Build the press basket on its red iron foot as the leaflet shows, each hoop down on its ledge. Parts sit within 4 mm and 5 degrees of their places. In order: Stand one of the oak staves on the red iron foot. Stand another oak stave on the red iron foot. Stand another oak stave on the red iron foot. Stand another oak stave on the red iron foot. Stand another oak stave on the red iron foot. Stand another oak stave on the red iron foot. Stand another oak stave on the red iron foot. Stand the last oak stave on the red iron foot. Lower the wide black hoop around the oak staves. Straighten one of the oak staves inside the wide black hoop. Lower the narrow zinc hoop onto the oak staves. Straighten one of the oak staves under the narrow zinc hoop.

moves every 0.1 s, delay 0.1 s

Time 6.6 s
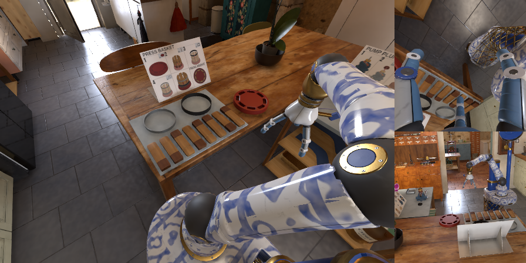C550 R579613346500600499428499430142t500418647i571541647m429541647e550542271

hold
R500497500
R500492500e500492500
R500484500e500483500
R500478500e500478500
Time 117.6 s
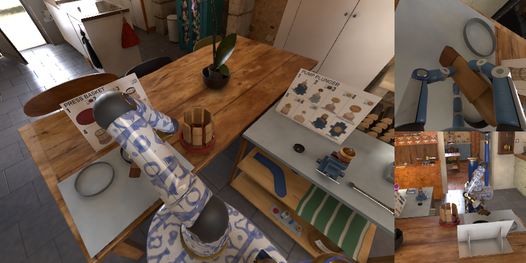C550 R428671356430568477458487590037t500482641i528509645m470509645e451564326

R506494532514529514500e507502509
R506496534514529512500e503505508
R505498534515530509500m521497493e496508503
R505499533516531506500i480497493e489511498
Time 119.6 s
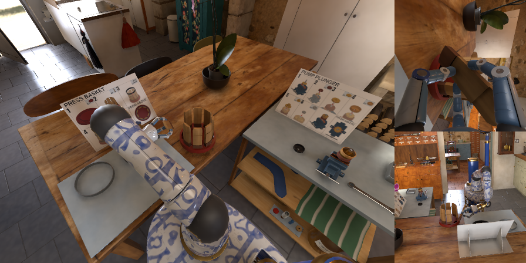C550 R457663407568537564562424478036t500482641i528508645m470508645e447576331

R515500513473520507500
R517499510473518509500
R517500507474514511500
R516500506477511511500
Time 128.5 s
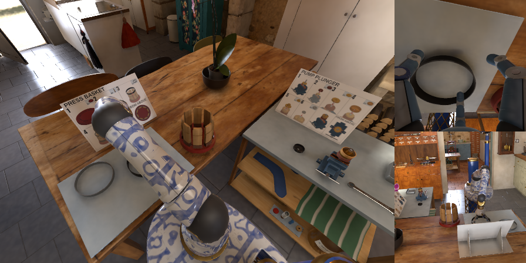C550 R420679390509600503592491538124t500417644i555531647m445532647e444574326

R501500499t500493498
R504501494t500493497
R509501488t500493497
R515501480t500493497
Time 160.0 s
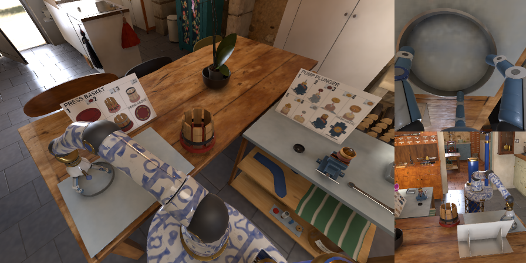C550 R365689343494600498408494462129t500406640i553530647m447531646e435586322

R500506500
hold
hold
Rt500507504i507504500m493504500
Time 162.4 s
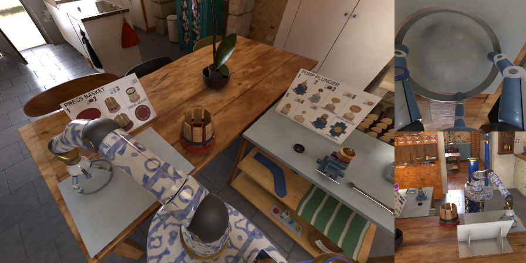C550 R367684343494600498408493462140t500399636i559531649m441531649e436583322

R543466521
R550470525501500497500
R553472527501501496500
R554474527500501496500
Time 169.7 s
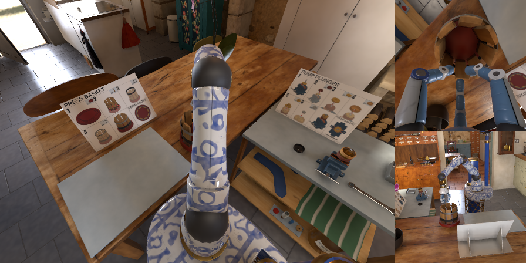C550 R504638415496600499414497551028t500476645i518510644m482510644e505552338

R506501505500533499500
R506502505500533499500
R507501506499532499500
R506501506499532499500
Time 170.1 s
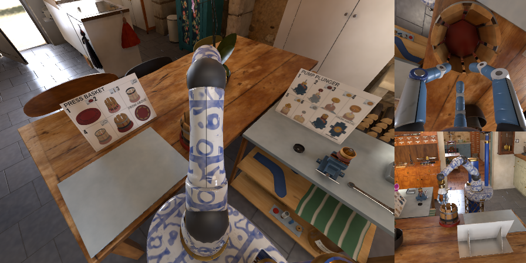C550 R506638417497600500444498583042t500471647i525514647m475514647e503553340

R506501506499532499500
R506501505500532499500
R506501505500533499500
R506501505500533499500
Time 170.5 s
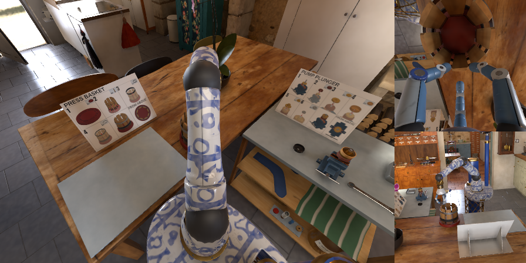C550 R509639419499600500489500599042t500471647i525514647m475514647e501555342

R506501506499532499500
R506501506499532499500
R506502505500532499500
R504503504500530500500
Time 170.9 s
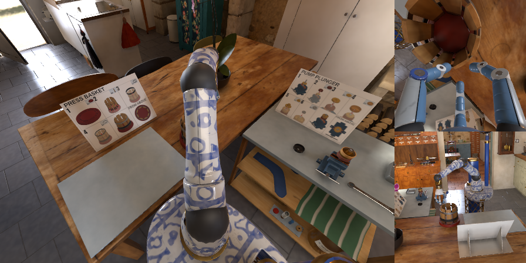C550 R511639422500600499537501593042t500471647i525514647m475514647e499559345

R504504503500526500500
R503506502500518499500
R501507501500510499500
R500505501500504500500
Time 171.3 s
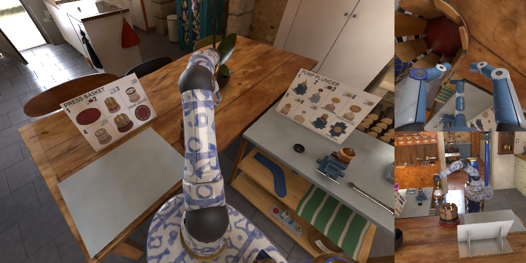C550 R513641423500600499569501572042t500471647i525514647m475514647e498561346

hold
hold
R500500499
hold
R500501500
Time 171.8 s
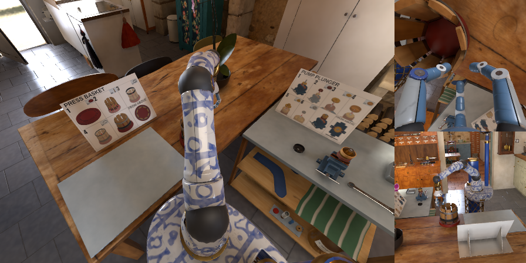C550 R513643423500600499572501569042t500471647i525514647m475514647e498562347

R500507499
R499514499501500500500
R499517499
R499518499
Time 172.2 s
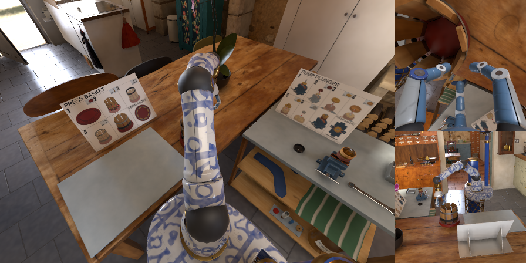C550 R513647423500600499572500570042t500471647i525514647m475514647e497562347

R500517500
R500515500
R500509500
hold
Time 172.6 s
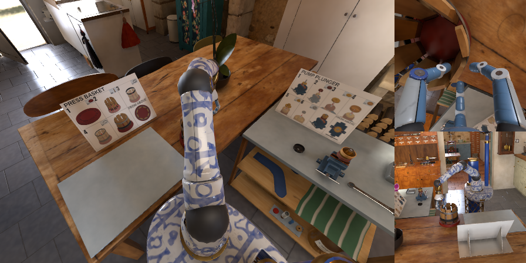C550 R513654423500600499572500570042t500471647i525514647m475514647e497564349

R500500500
hold
Rt500503500i498499500m502499500
Rt500509500i493496500m507496500
Rt500505500i497498500m503498500
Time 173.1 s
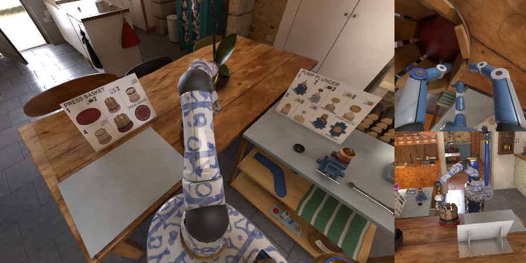C550 R513654423500600500572500570039t500473647i524514647m476514647e497564349

Rt500505498i494497498m506497498
Rt500503500i498499500m502499500
Rt500504500i496498500m504498500
Rt500503501
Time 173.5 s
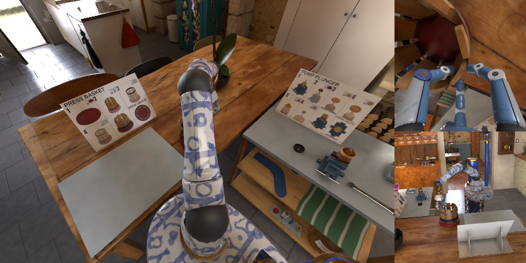C550 R513654423500600500572500570026t500480646i519510646m481511646e497564349

Rt500503500i496498500m504498500
Rt500503499i497498499m503498499
Rt500506497i493496497m507496497
Rt500509496i491494495m509494495
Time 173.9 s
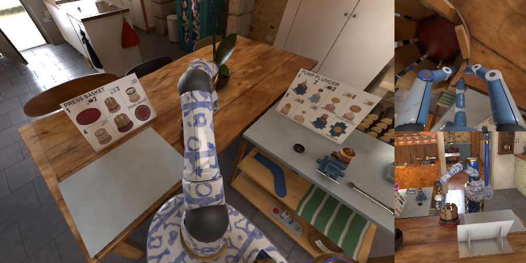C550 R513654423500600500572500570020t500483646i515509646m485509646e497564349

Ri492495496
Rt500509496m505495497
Ri497495498
Ri498494498m503494498
Rt500509496
hold
R502500501
R504500502i498493498m502494498
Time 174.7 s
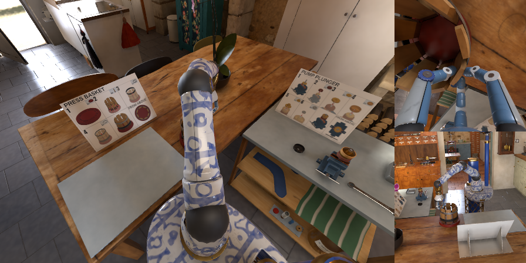C550 R513654423500600500572500570013t500483646i511508644m489508644e497565349

R503499502
hold
Rt500509496i499494498m501494498
hold
Ri500494499m500494499
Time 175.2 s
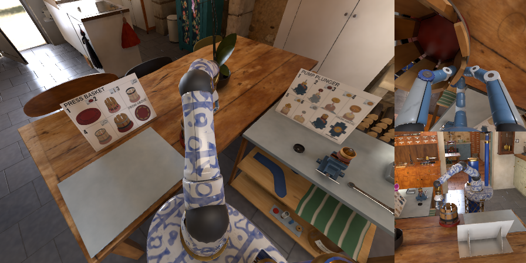C550 R514654424500600500572500570014t500483646i512507645m488507645e498565349

hold
Rt500508496i501494499m499494499
R501499500
Rt500508497m499495499
Ri501495499
Rt500509496m500495499
hold
Rm499496499
R501499500
R501499501
R502500501
Ri500495499m501495499
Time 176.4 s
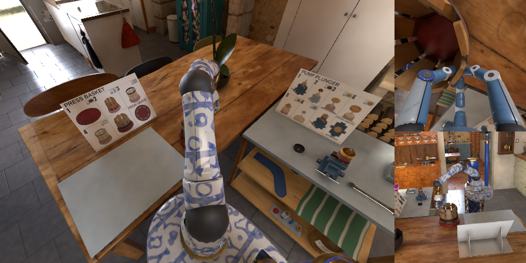C550 R514654424500600500572500570015t500482646i512507645m487507645e498565350

Rt500510496
Ri499494498m501494498
hold
Ri500495499m500495499
Rt500505498i500497500m500498500
Rt500501500i500500501m500500501
Rt500499500i501500500m499500500
Rt500498500i502501500m498501500
R500500500t500498499i503501499m497501499
Rt500498500i503501500m497501500
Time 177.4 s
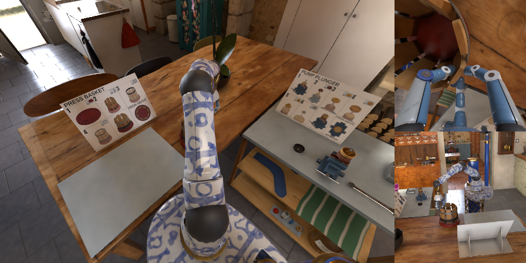C550 R515654424500600500572500570019t500480647i514508645m486508645e498565350

Rt500492500i508505501m492505501
Rt500492500i509505501m491505501
Ri508505501m492505501
hold
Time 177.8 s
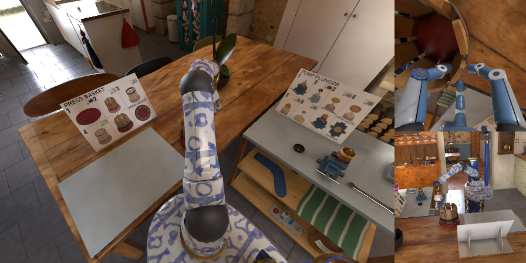C550 R514654424500600500572500570036t500472647i521513646m478512646e498565350

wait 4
Ri501500500
hold
R500496500
R500489500
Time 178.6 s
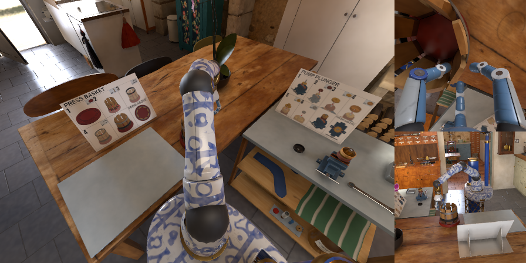C550 R514654424500600500572500570042t500471647i525514646m475514646e498565350

R500484500
R500481500
R500481500
R500483500
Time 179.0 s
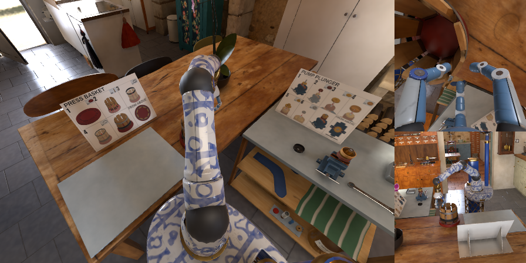C550 R514646424500600500572500570042t500471647i525514646m475514646e498563348

R500488500
hold
R500499500
hold
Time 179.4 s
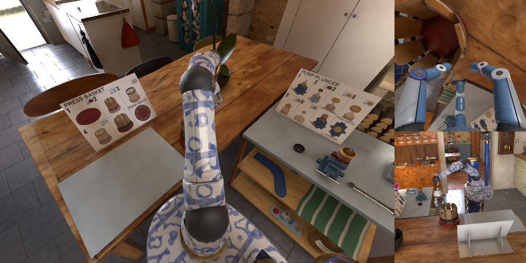C550 R514643424500600500572500570042t500471647i525514646m475514646e498562347

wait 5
R491499496t500494500i505503500m495503500
R480498492501500501500t500489500i510506500m490506500
R466495487502500501500t500484500i514508500m486508500
R455493482503500502500t500483500i515509500m484509500
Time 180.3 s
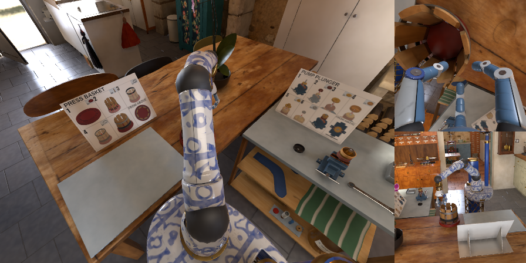C550 R509642422499600501572500570057t500463647i532518646m469518646e496560345

R446491478505500503500t500483500i516509500m484509500
R442491476505500504500t500483500i516509500m484509500
R441491476505500504500t500483500i516509500m484509500
R441492476506500504500t500483500i516509500m484509500
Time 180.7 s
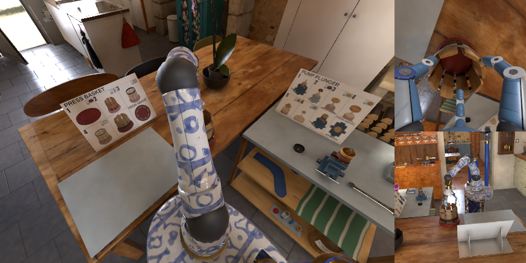C550 R485639413495600508572498570102t500441647i551529647m449529647e488549334

R440492475506500504500t500483500i515509500m484509500
R440491475506500504500t500487500i512507500m487508500
R441492476505500504500
R442492477505499504500t500496500i503502500
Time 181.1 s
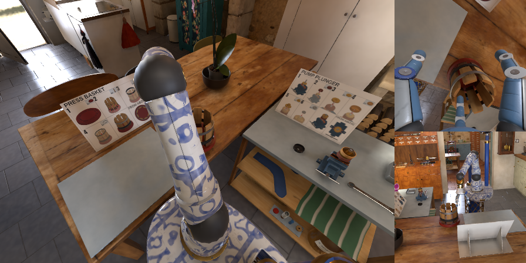C550 R456635401489598518572495569142t500420647i570540647m429541647e479541318

R445492478505499504500
R451493480504500503500
R464495486502500502500
R477497491501500501500
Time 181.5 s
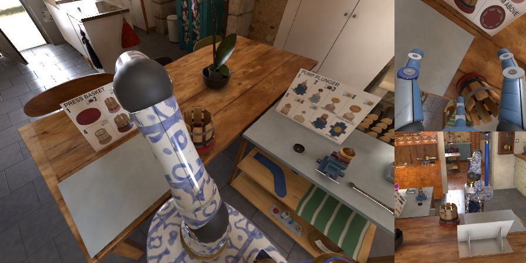C550 R436633394485596524572494569142t500417647i571541647m429541647e475539312

R489498496
R496499498
hold
hold
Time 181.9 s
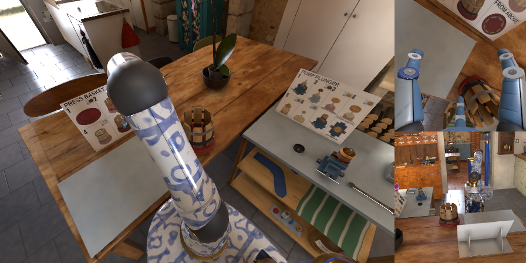C550 R432632392485596525572494569142t500417647i571541647m429541647e473539310

hold
hold
hold
hold
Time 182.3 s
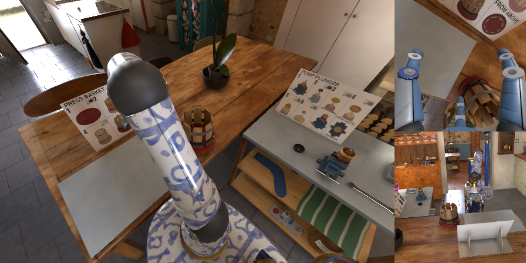C550 R432632392485596525572494569142t500417647i571541647m429541647e473539310

hold
hold
hold
hold
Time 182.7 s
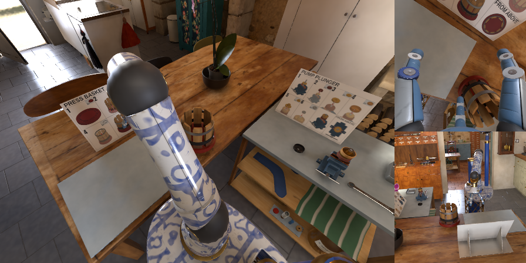C550 R432632392485596525572494569142t500417647i571541647m429541647e473539310

done
